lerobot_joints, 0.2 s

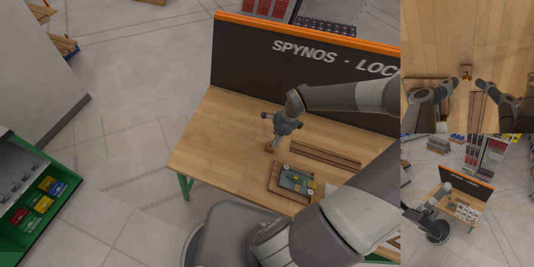R joints 43 46 49 116 -69 47 35, 559 -26 969, 7 -1 -100, 99 -9 7, 37, tips 0 -31 176, 30 125 157, 0 29 178, -30 124 158. Torso joints 880. Base. Head 17 58. Camera 7 177 1735, 51 16 -84, 29 -96 0
{"j1.pos": 42.7, "j2.pos": 46.0, "j3.pos": 48.7, "j4.pos": 115.7, "j5.pos": -68.7, "j6.pos": 47.1, "j7.pos": 35.0, "grip.pos": 24, "thumb_x.pos": 0.0, "thumb_y.pos": -31.3, "thumb_z.pos": 175.9, "index_x.pos": 30.3, "index_y.pos": 124.8, "index_z.pos": 156.6, "middle_x.pos": 0.0, "middle_y.pos": 28.8, "middle_z.pos": 178.0, "ring_x.pos": -30.3, "ring_y.pos": 123.8, "ring_z.pos": 157.8, "t1.pos": 879.9, "forward.pos": 0.0, "left.pos": 0.0, "turn_left.pos": 0.0, "pan.pos": 17.0, "tilt.pos": 57.5}

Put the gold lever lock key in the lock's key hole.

{"j1.pos": 42.5, "j2.pos": 46.5, "j3.pos": 48.0, "j4.pos": 115.7, "j5.pos": -69.0, "j6.pos": 46.6, "j7.pos": 35.4, "grip.pos": 25, "thumb_x.pos": 0.0, "thumb_y.pos": -31.5, "thumb_z.pos": 175.9, "index_x.pos": 30.3, "index_y.pos": 124.7, "index_z.pos": 156.7, "middle_x.pos": 0.0, "middle_y.pos": 29.2, "middle_z.pos": 178.1, "ring_x.pos": -30.3, "ring_y.pos": 125.5, "ring_z.pos": 155.9, "t1.pos": 879.9, "forward.pos": 0.0, "left.pos": 0.0, "turn_left.pos": 0.0, "pan.pos": 17.0, "tilt.pos": 57.5}
